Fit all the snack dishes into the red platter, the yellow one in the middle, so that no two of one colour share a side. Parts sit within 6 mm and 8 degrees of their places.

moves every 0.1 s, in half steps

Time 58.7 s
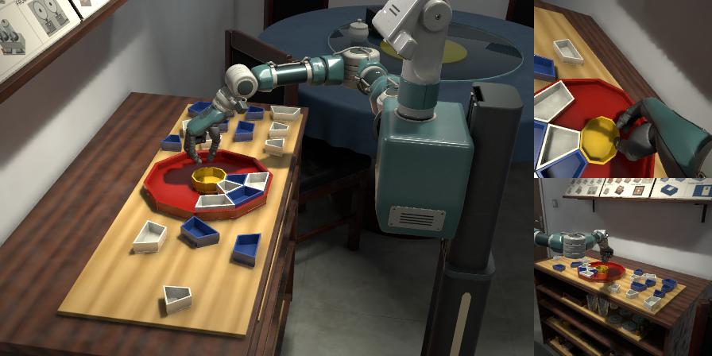C529 R467713652504600499402503479013t515533624i523561626m506561625r490541563l478540557e568659681

R444498593502532502500l501499502e472500495
R444496593502530502500r500500502e463502493
R446500594502530502500e461506491
R444498595503532505500
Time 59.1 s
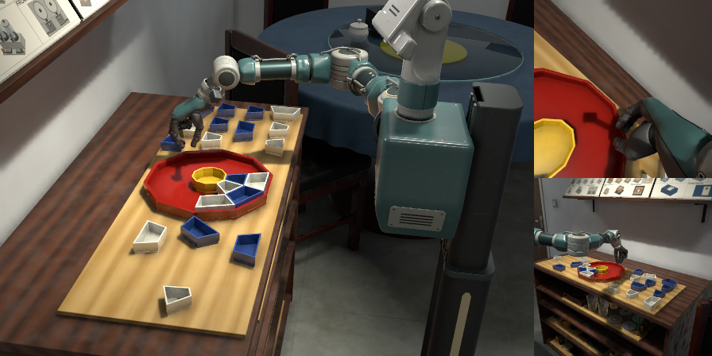C529 R453713675502600498400502505014t515533624i523561626m506562625r490541565l479539559e560659680

R446500594504532503500
R444506593504532503500
R444514591504532503500
R450524584504530503500
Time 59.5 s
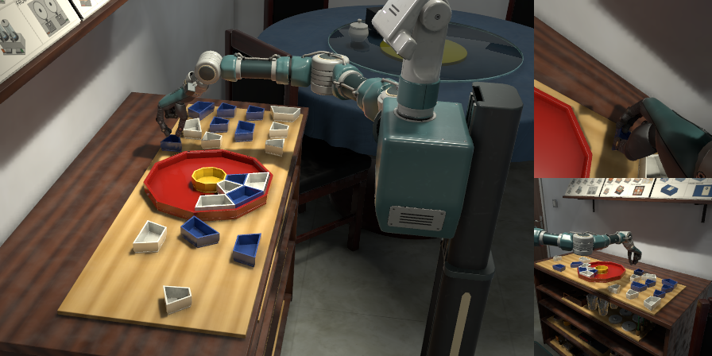C529 R441715696501600499404501528014t515533624i523561626m506562625r490541565l479539559e547661675

R458528572504524503500
R472524550504518501500
R484514530502512500500
R494504511
